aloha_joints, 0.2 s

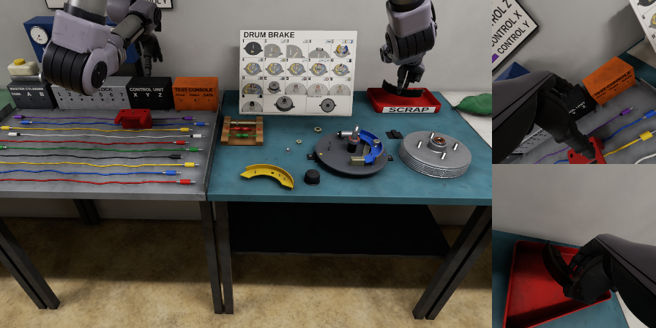R joints 8 25 58 5 -36 34, 472 -551 74, 0 -1 -100, 83 -56 1, 28, tips 15 25 124, 22 68 125, 5 69 125, -12 42 56, -28 39 51. L joints -28 20 129 9 -63 14, 335 328 220, 0 0 -100, -100 0 0, 96, tips 15 12 123, 26 -105 124, 5 -106 125, -16 -106 122, -40 -102 103. Torso joints 706. Base. Camera -688 -7 635, 78 3 -63, 3 -100 -1
[-0.491, 0.345, 2.246, 0.161, -1.092, 0.241, 1.00, 0.015, 0.012, 0.123, 0.026, -0.105, 0.124, 0.005, -0.106, 0.125, -0.016, -0.106, 0.122, -0.040, -0.102, 0.103, 0.141, 0.430, 1.014, 0.082, -0.620, 0.597, 0.29, 0.015, 0.025, 0.124, 0.022, 0.068, 0.125, 0.005, 0.069, 0.125, -0.012, 0.042, 0.056, -0.028, 0.039, 0.051, 0.706, 0.000, 0.000, 0.000]

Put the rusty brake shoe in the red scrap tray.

[-0.491, 0.345, 2.246, 0.161, -1.092, 0.240, 1.00, 0.015, 0.012, 0.123, 0.026, -0.105, 0.124, 0.005, -0.106, 0.125, -0.016, -0.106, 0.122, -0.040, -0.102, 0.103, 0.151, 0.427, 0.989, 0.090, -0.605, 0.587, 0.14, 0.016, 0.045, 0.118, 0.021, 0.058, 0.123, 0.005, 0.058, 0.122, -0.012, 0.042, 0.056, -0.027, 0.039, 0.052, 0.706, 0.000, 0.000, 0.000]
